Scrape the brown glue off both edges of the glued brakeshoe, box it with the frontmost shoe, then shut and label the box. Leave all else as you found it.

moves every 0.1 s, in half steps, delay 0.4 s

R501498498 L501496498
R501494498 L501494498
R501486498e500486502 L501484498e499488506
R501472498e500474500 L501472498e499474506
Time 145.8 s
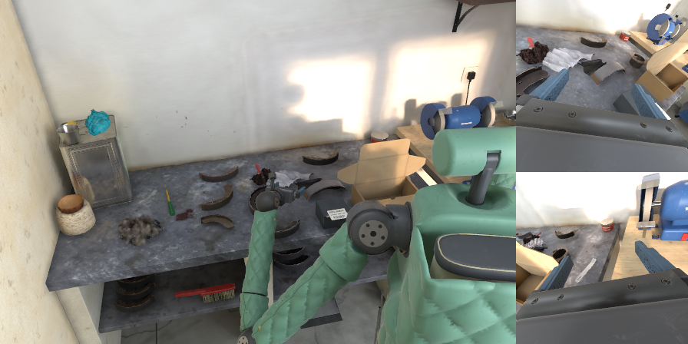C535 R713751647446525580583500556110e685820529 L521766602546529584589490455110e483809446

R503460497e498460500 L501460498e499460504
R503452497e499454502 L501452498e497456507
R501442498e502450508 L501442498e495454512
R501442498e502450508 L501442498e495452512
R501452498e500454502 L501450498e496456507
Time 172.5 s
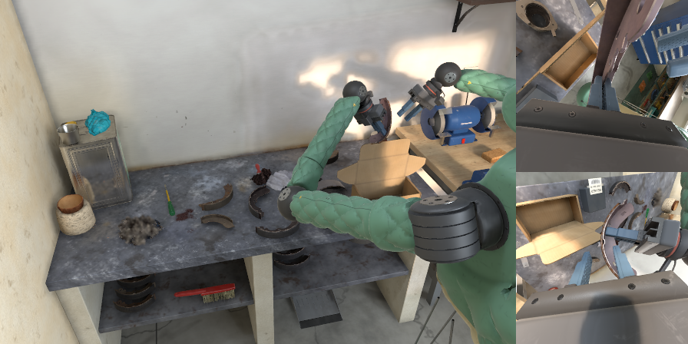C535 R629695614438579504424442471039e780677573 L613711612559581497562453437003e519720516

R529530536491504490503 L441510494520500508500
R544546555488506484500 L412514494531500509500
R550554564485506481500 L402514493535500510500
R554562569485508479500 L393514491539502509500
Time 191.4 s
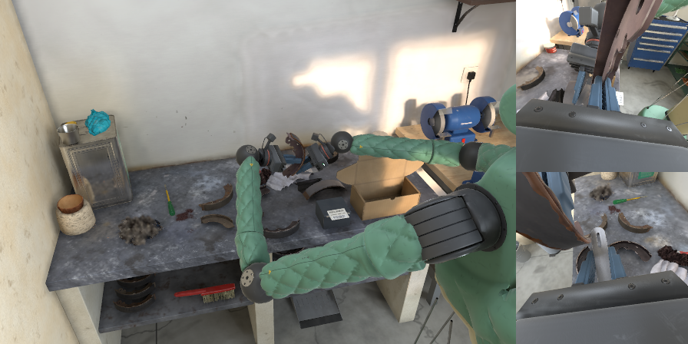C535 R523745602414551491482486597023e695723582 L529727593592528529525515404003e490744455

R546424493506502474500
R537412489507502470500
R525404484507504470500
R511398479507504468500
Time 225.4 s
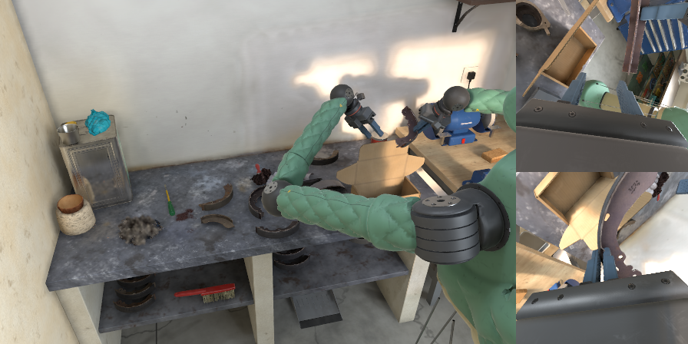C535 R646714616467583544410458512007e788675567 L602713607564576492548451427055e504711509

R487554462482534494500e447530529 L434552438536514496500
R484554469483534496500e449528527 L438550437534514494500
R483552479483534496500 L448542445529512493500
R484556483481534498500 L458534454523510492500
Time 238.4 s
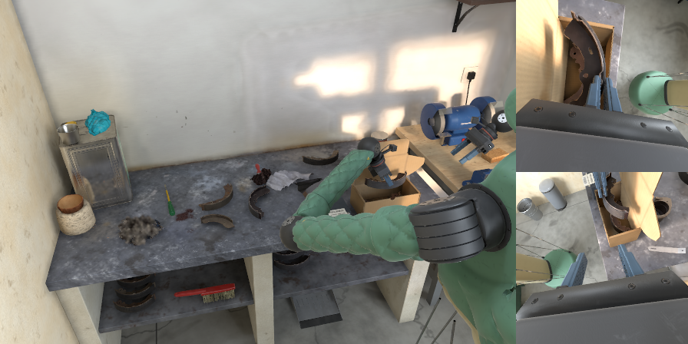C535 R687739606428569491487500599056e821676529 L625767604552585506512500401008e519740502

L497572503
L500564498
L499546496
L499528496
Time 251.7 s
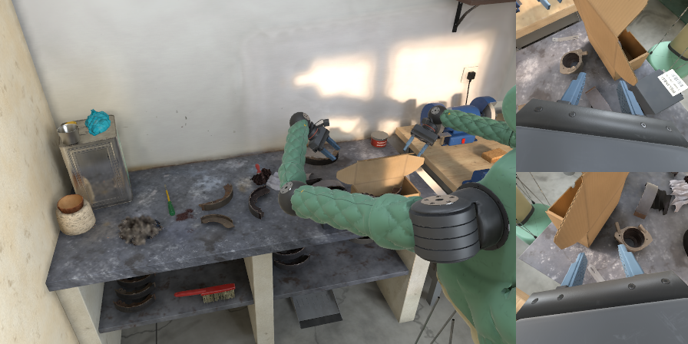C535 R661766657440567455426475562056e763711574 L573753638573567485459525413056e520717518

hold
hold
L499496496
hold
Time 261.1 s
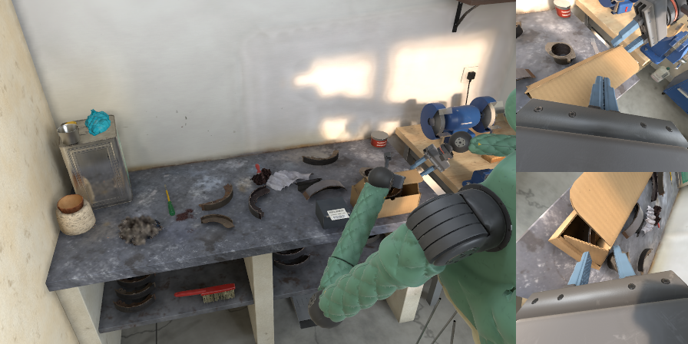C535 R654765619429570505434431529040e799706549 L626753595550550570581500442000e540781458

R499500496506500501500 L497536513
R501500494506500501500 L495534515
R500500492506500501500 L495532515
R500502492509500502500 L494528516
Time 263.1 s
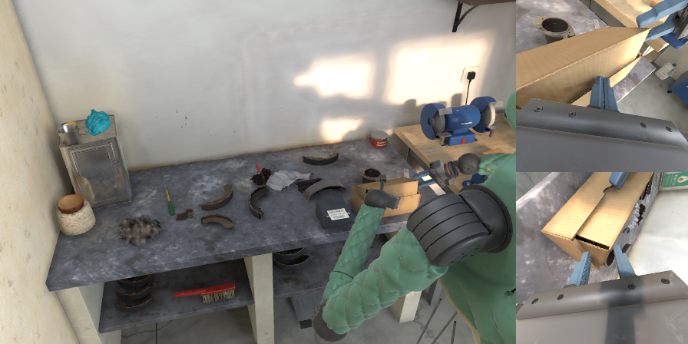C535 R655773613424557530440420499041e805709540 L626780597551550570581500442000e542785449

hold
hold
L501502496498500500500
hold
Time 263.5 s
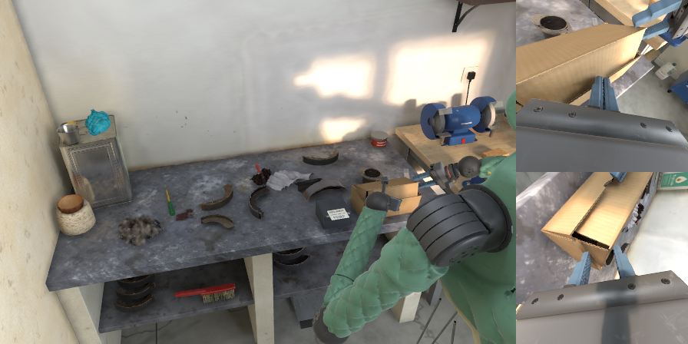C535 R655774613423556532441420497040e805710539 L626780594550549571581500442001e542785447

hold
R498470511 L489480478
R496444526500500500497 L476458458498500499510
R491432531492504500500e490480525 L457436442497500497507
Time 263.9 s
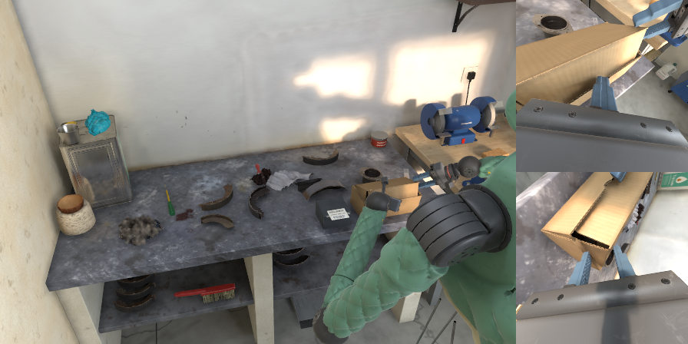C535 R655774613423556531441420497040e805710539 L626780594550550571582500442000e542786447

R484446520484510500496e484490526 L446436439494500493518
R478464509474516502500 L436456447487500487500
R475484500468520504497 L431480461478500478522
R476498495468520504500 L434502475473500474500
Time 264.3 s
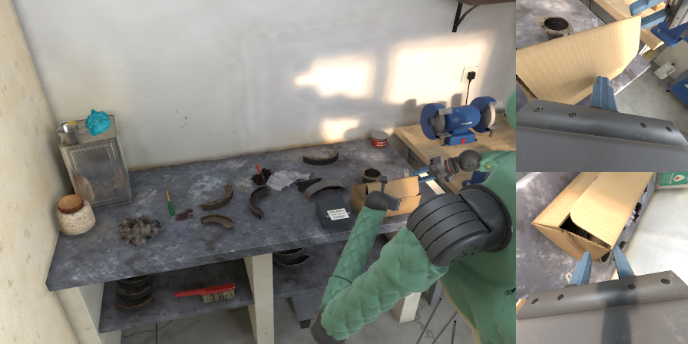C535 R655767617423556531441420498037e805708540 L623775589550550571582499442000e540785444

R474500494466522504496 L433512479471500472508
R474498494466522504500 L436514482473496472500
R474496494466520504496 L438512482475494473503
R473498490466520504500 L440514481474490475500
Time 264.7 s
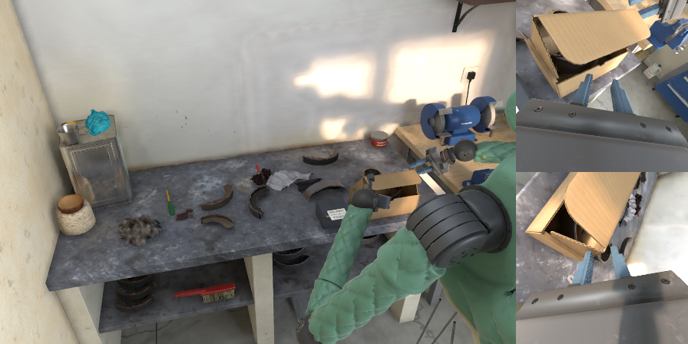C535 R651761619426561529443421520031e803707544 L610768580556552565581484443033e528781437

R473498490466520504496 L438512482474488475500
R473498492466520504500 L440512481474484475500
R474498494468520504496 L442510483476482477500
R474498494468522504500 L447508484476480479500
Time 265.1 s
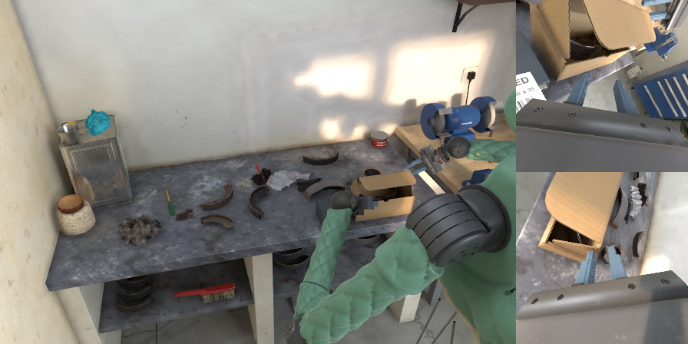C535 R646761618428566524450428547024e798711547 L597772576564551557577457452044e520777431

R473498492466522504497 L449508485477478481500
R471498490466520504500 L451506485477476481500
R469498489466520504496 L453506484477474481500e508504480
R467496489466520504500 L456504486477474483500e510506483
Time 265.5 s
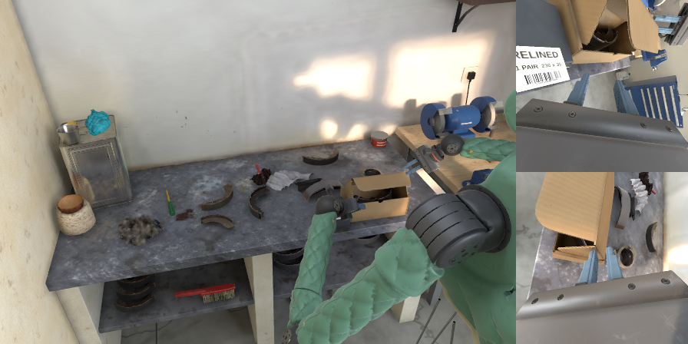C535 R641762617430569518460441570016e793715550 L585774573567550555572437470044e517776424

R467498489464522504497 L459502485477474483500e511506485
R465500490464520504500 L464502486477474483500
R459504485464520504494 L464502488478472485500
R453508484462522505493 L464502488478472485500
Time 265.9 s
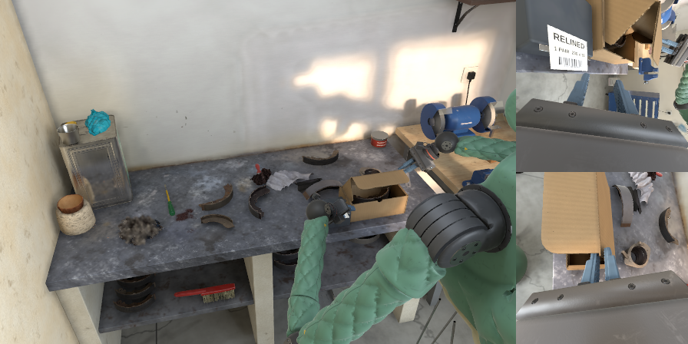C535 R637761616431571512473459587012e788718553 L575776570564551558565424494044e517776418

R451514483462522503493 L467500489477472483500
R465528482467516502495 L471500489479474482500
R479546474473512500494 L475498490479474482500
R488564466482508500493 L479496489479474482500
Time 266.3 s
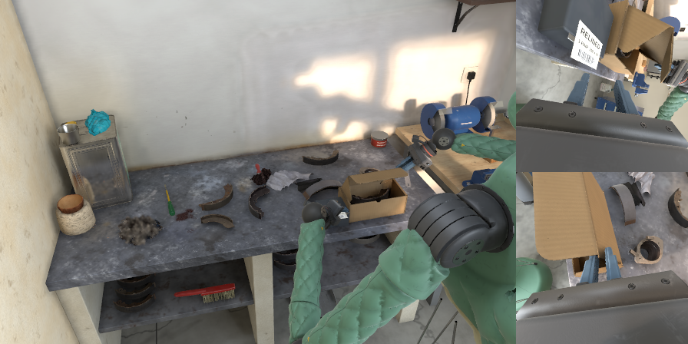C535 R634759616430571506488479597013e785720555 L569777568558554561555419519044e519777413

R490574465487504499491 L479496491481472480500
R490578467491502496490 L479498491481472480500
R491580469490502494490e486524495 L479498491482474477500
R490574474486502495490 L482494492482474477500
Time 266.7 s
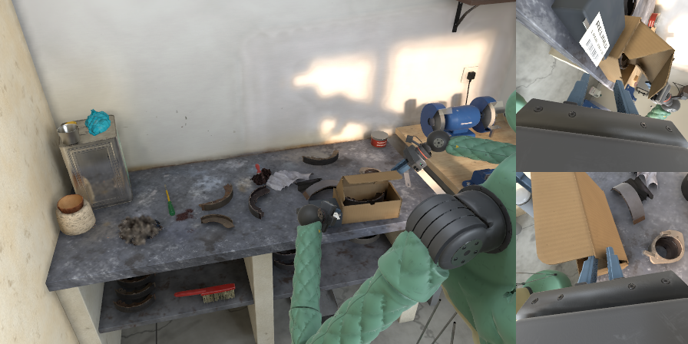C535 R630762613428570502498495600020e781723556 L562777566554556563538417541044e521778410

R488570474485502495463 L484494492482474477500
R485574473 L486496491482474477500
R484570475 L484496492485476479500
R482560477 L486496493488478482500
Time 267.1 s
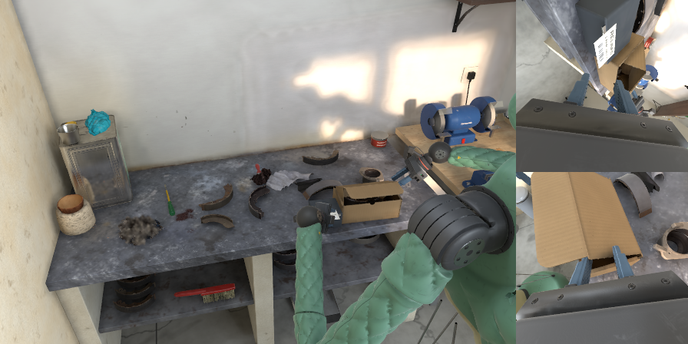C535 R630771608428569505499492600038e783726552 L559776564550556566516419557044e526781407

L488496495489484486500
L493496496494492491500
R480542484 L495496497
hold
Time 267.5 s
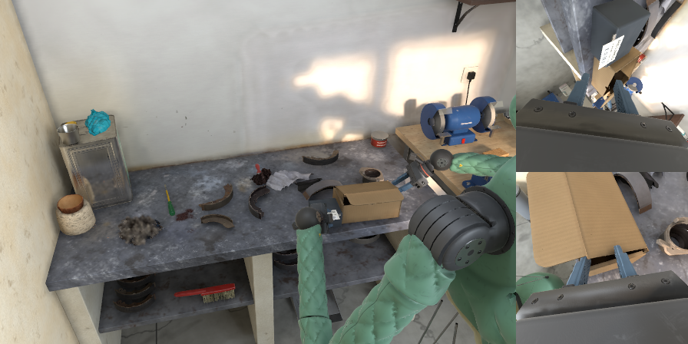C535 R631776606427568509501487599043e784728550 L556776562546557568492426567044e531784406

hold
hold
hold
L496500501
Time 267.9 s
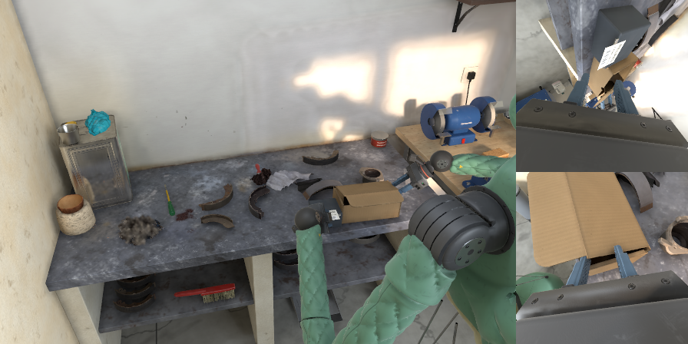C535 R631777606427568509500488599044e784728549 L555775562546557568485429569044e534785405

hold
hold
hold
hold
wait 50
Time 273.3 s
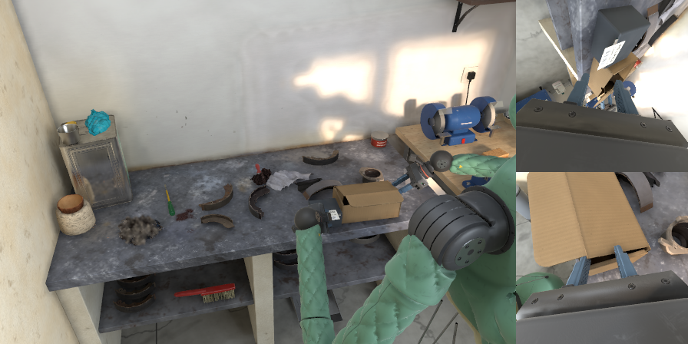C535 R631777606427568509500488599044e784728550 L555775562546557568485429569044e534785405

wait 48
R485526487481498496510 L496500501499508504500
R492514492489498498509 L493502504496518509505
R503496493494498499500 L491502506495528514500
R513478493496498501500 L491500506495534515507
R529460493 L491498504496536517500e445468552
R539456493496498499490 L492500502496534517500e453470554
R543446506496496499500 L495500503496534517500e456470556
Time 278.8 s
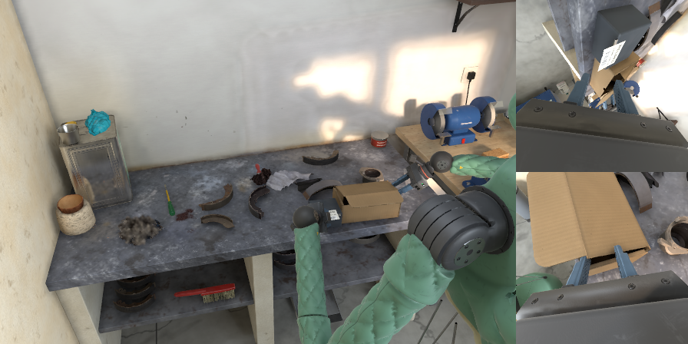C535 R632777606427568510501486599049e785728549 L554776563548560565492430571044e530783407

R537436526494492499483 L489502507496534517504
R528430549491488498500 L488504509498536519500
R515428562489484496484 L486506510498536519500
R509426566488482495500 L483504508500534518500
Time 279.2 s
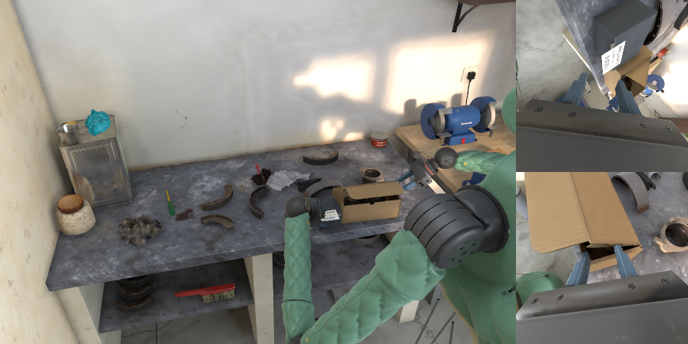C535 R636771606427568509500487599043e790723548 L552777564554568550517433572051e518777416

R509426564489484496491 L485502508502536518500
R510440549491486498500 L487500507504534516500
R511452537495490497500 L487498507504536518500
R506470517 L485500508506536517500
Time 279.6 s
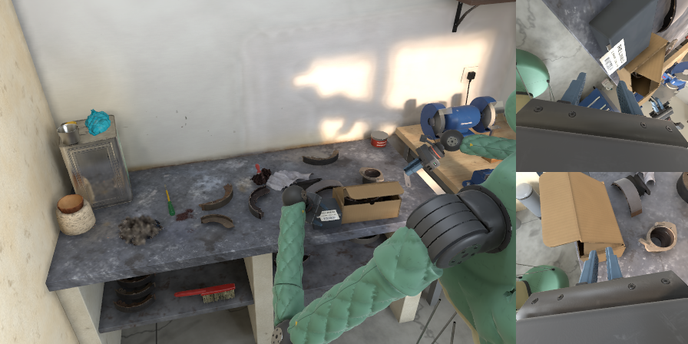C535 R642758615428569500492493599009e791716551 L550778566555576535544438566055e509770426

R501488504 L486502510508534517500e490480545
R497498497500500500500 L486502510508534517500e494484543
L486502511510534516500
L484502512510534514500
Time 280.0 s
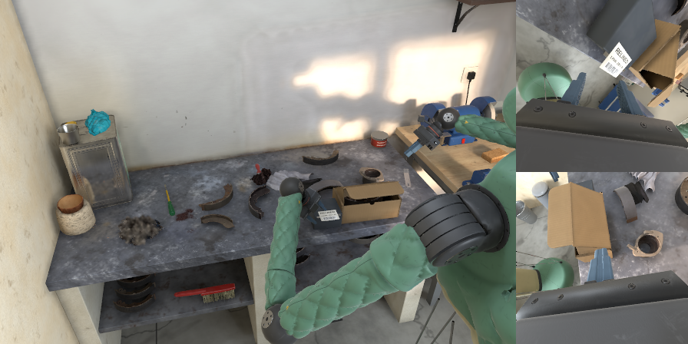C535 R645745627430570488482499598000e785713558 L547778569553582522566444550055e503764434

L484500512511534514500
L484500512513534513500
L486500510513534511500
L486500511515536511500
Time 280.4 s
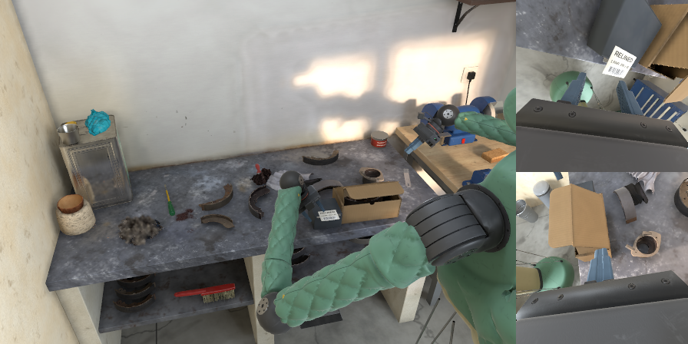C535 R644744627430570487481500598000e784713559 L544779571547587515582451528055e500760441

L486500511515536511500
R500498498 L487500513516534508500
L487500513516534508500
L487500513518534506500
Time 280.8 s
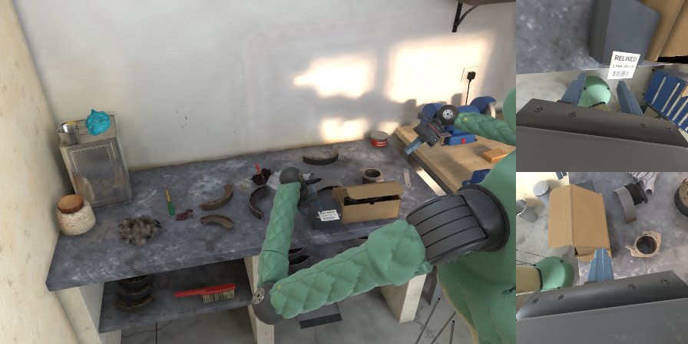C535 R644744627430571487482500598000e785713559 L541780574542590511591458503055e497755446

L487498515517534504500
L487498513519536504500e503496520
L487498513519536504500
L489500513519534502500
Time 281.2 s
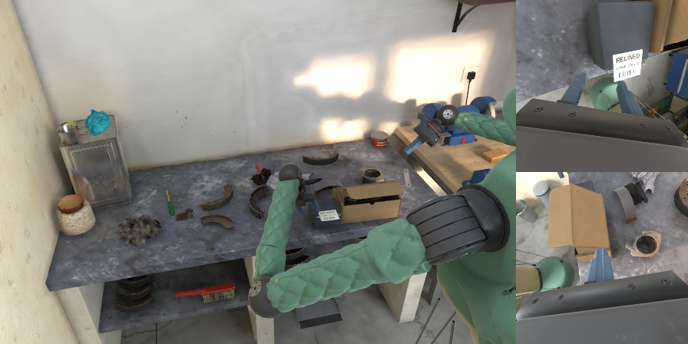C535 R645744628430571487482500598000e785713559 L539780578538592511590465475055e494752448

L489498515518534500500
L489498513518534498500
L489498513518534498500
L489500513518534496500
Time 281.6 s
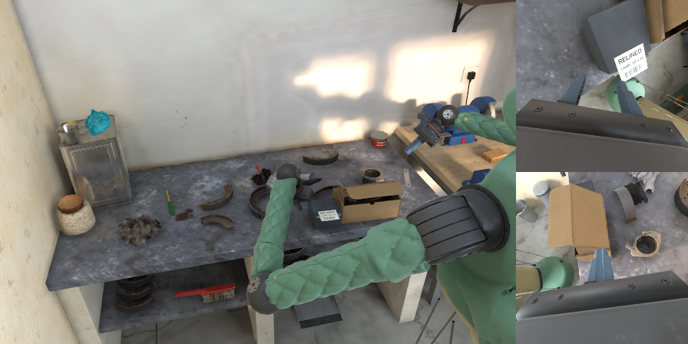C535 R645744627430571487482500598000e785713559 L536780581539591513581473449055e493750450

L491498513518534496500
L491498513517536494500
L493496512517536492500
L491496513516534490500
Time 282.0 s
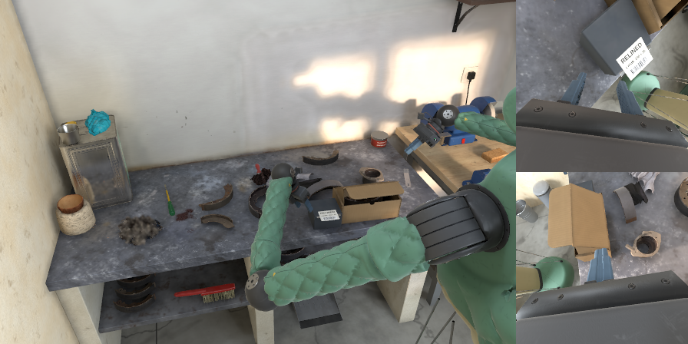C535 R645744627430571487482500598000e785713559 L534780584542589515568480430055e492748452

L491498513516534490500e518506531
L492502510516534490500
L496512509516534490500
L502546508513526493500
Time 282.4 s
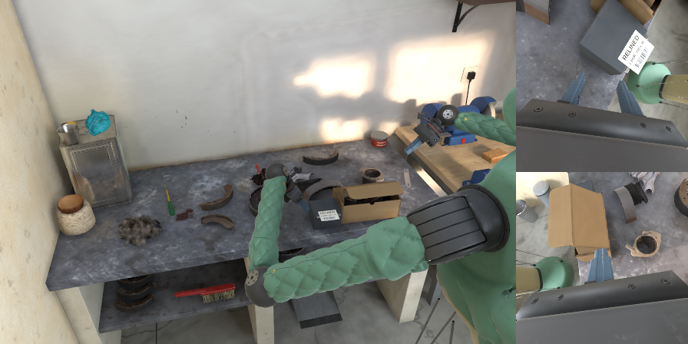C535 R645744627430571487482500598000e785713559 L532781588550585513544488411055e492747454

L512580507507516496500
L515584503504506499500
L512566499
L507536496
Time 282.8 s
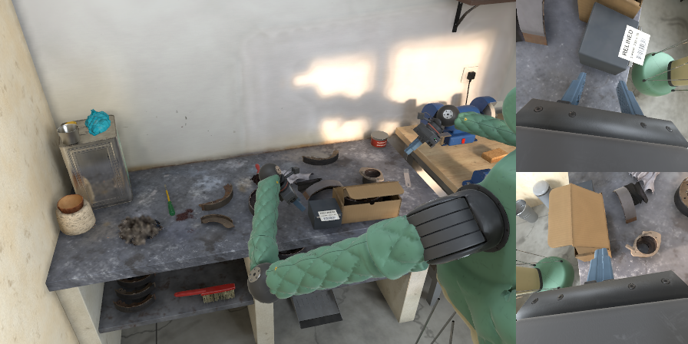C535 R645744627430571487482500598000e785713559 L531782590559580509520497402055e495748458

hold
hold
hold
hold
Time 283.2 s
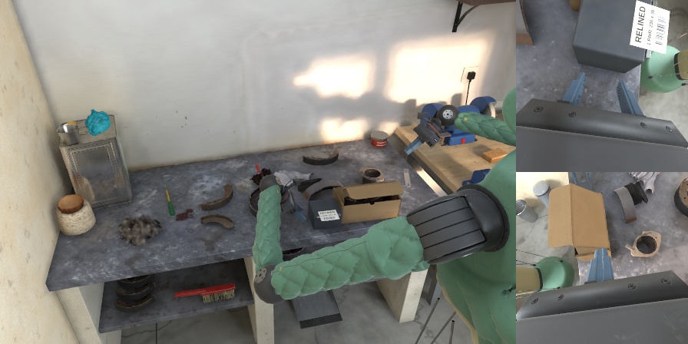C535 R645744628430571487482500598000e785713559 L534798592561579508513500401055e499752460

hold
L519498502
L537498501
L543498500500498500500
L531496499500496500500e521514511
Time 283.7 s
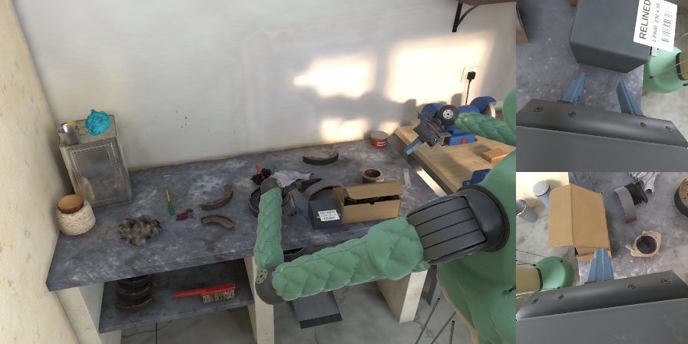C535 R645744627430571487482500598000e785713559 L534799592561579508513500401055e500753460

L526496498500494500500
L533498498501494498500
L537500499501492498500
L541498500501492498500
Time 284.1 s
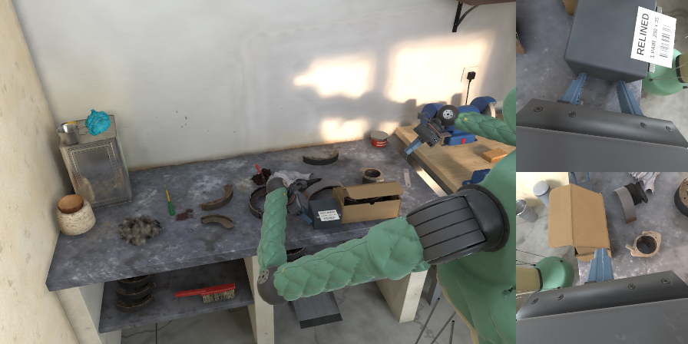C535 R645744628430570487482500598000e785713559 L540799592560579508514500401055e501754460

L546498501500492498500
L544498502499492496500
hold
L523496501
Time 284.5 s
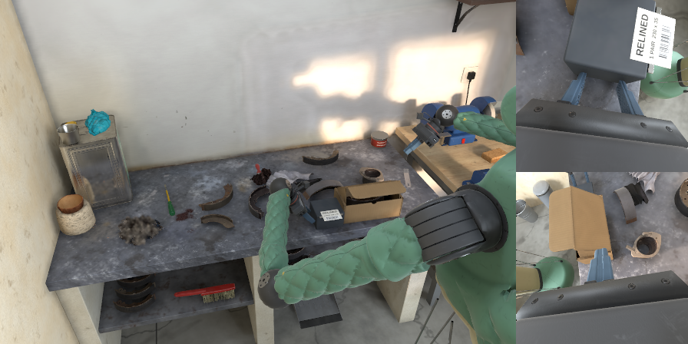C535 R644744627430571487481500598000e784713559 L543799592560580511518500402055e502756459

L503478497501500498500
L491454496501500498495
L493426497
L509410504500500502500
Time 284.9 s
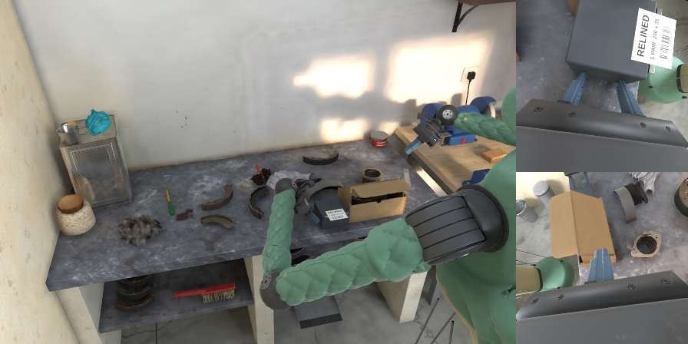C535 R644744627430571487482500598000e785713559 L547799592559579513522500402055e503757458

L542432519498500509500e512486551
L572470534497500513500e535498570
L590496540495500515500e545504578
L590504540497500515500
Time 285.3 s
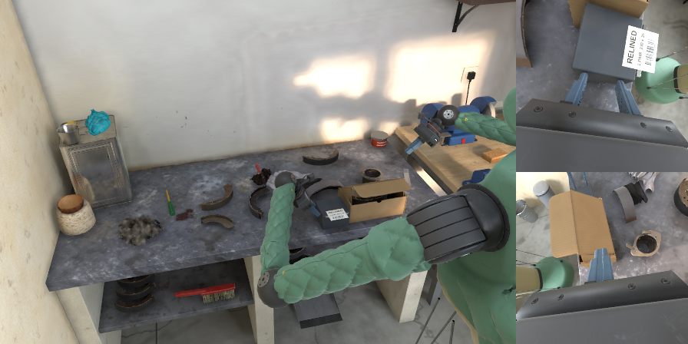C535 R645744628430570487482500598000e785713558 L548788592560579513522500402050e501755458

L577510531498500511500
L562514518
L549512509
L542510504
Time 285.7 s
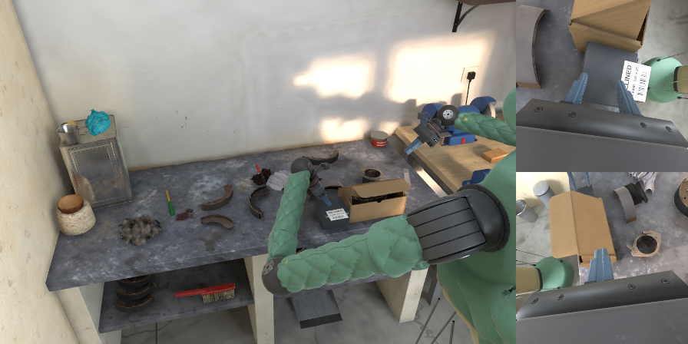C535 R645745628430571487482500598000e785713559 L562783599552585511522500402050e505753468

L536504506
L536500506
L537498508e531508526
L536498506e531508526
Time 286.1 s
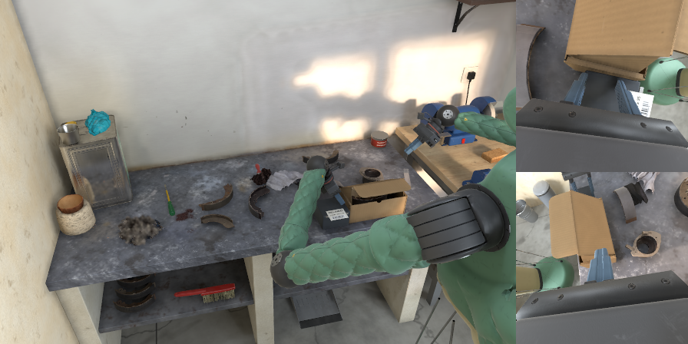C535 R644744628430570487482500598000e785713559 L574785604549587511522500402050e511754476

L536498504500500500500e528506524
L536496504
L534496506
L532498505
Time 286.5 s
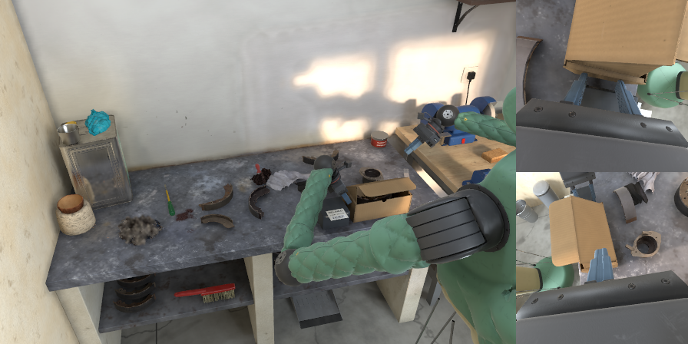C535 R644744628430571487482500598000e785713559 L582786606549587511522500402050e515756480

L521498501
L506494499
L484480494
R499496496 L470466487501498498491
